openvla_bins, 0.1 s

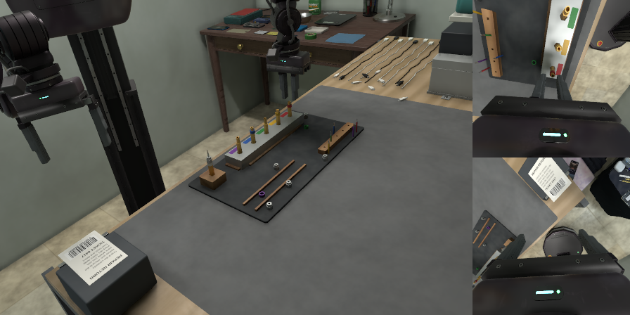R -304 -18 696, 24 88 42, -96 27 -1, 110. L 153 -179 1053, 13 83 54, -81 -22 54, 21. Base. Camera 539, -13 -83 -54

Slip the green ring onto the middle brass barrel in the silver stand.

128 128 128 128 128 128 255 130 128 126 126 116 120 56 128 128 128
